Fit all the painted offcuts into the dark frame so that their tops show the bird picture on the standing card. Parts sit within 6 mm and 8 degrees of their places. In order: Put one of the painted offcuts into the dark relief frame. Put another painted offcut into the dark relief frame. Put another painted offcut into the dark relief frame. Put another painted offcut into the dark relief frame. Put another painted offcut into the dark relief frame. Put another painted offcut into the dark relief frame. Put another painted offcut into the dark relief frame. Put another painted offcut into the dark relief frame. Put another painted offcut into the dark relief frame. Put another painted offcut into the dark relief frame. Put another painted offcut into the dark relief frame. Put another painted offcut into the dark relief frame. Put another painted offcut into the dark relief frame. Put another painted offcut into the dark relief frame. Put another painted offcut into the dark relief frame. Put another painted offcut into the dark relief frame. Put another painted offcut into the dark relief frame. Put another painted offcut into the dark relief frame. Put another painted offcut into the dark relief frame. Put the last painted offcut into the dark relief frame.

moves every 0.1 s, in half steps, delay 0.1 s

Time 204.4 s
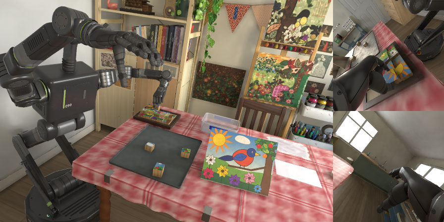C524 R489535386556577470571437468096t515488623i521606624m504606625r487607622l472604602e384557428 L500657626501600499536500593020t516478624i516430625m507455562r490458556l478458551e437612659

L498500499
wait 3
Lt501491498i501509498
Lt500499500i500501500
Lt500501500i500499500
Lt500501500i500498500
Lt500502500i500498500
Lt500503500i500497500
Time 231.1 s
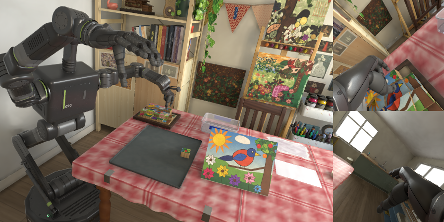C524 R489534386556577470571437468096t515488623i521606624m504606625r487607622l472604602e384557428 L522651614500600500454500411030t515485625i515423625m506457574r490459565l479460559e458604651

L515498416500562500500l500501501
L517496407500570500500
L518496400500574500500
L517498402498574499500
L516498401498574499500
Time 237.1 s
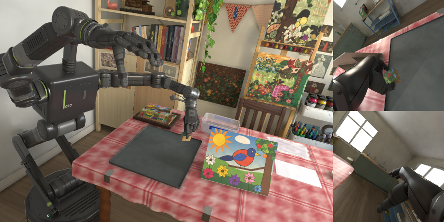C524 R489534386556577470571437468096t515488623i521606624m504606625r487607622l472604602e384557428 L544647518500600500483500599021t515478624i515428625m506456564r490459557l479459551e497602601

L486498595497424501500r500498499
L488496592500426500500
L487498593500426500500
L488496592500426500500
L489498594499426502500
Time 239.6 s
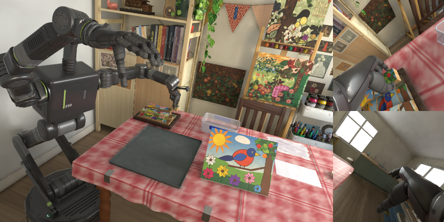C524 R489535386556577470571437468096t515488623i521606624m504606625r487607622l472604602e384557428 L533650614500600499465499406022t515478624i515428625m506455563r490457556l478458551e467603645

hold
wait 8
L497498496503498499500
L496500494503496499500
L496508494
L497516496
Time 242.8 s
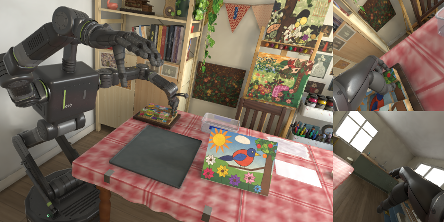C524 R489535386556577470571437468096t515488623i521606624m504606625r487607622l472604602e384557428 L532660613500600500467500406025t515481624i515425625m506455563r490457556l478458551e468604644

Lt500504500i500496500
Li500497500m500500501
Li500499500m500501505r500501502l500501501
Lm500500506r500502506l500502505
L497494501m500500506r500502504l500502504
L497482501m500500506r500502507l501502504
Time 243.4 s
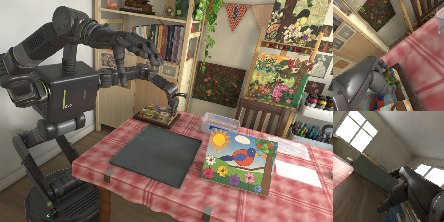C524 R489535386556577470571437468096t515488623i521606624m504606625r487607622l472604602e384557428 L532660613500600500467500406030t515484624i515423625m506456568r490459559l478460554e468604645

L496466498t500502500i500497500m500501505l501502503
L498436490500506500500t500508500i500492500r500501505l501501503
L499410478500512500500t500513500i500486500m500500502r500500502
L500394449500528500500t500515500i500486500
L498396424500540500500l500499501
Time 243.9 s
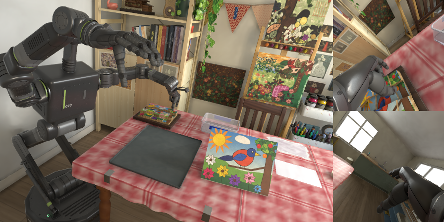C524 R489534386556577470571437468096t515488623i521606624m504606625r487607622l472604602e384557428 L532648611500600500462500407044t515493625i515412626m506457574r490460566l479462558e468603645

L495408407500548500500
L492424404500546500500e538486467
Re497498501 L487438401500544500500l500500501e537476464
L476454387500544500500e541472460
L462470374500546500500e545470452
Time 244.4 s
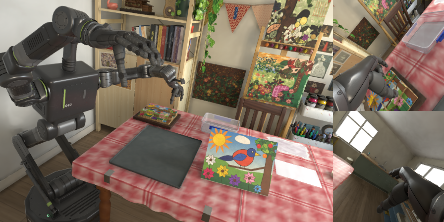C524 R489534386556577470570436469096t515488623i521606624m504606625r487607622l472604602e384557428 L531629589500600500432500427055t514501624i515406625m506456574r490460566l479461559e475601638

L446488366500540500500
L438494374499532502500
L436498392499522502500e540466439
L444498416497514501500e530464446
L461496446e520470463
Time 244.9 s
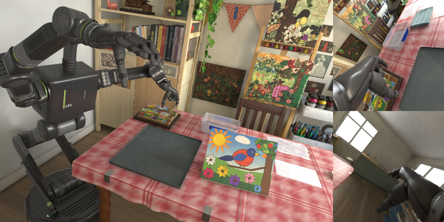C524 R489534386556577470571437468096t515488623i521606624m504606625r487607622l472604602e384557428 L519627561500600501415500448055t515501624i515406625m506456574r490460566l478461560e485594625

L478498472e513486477
L492498489500500500500e507494490
Le504498497
hold
hold
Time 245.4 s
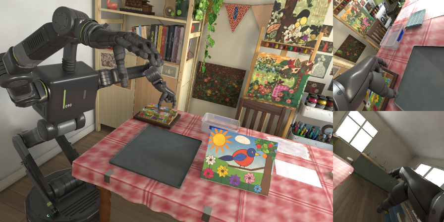C524 R489535386556577470571437468096t515488623i521606624m504606625r487607622l472604602e384557428 L516627555500600500414500449055t515501624i515406625m506456574r490460566l478461560e488590620

hold
hold
hold
hold
hold
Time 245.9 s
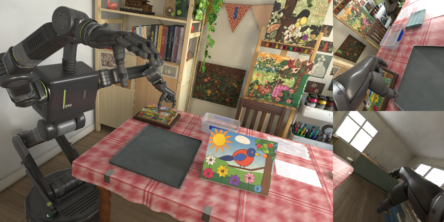C524 R489534386556577470571437468096t515488623i521606624m504606625r487607622l472604602e384557428 L516627555500600500414500449055t515501624i515406625m506456574r490460566l478461560e488590620

hold
hold
hold
hold
hold
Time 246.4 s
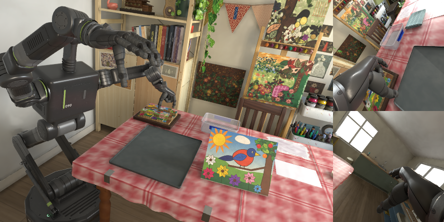C524 R489535386556577470571437468096t515488623i521606624m504606625r487607622l472604602e384557428 L516627555500600500414500449055t515501624i515406625m506456574r490460566l478461560e488590620

done
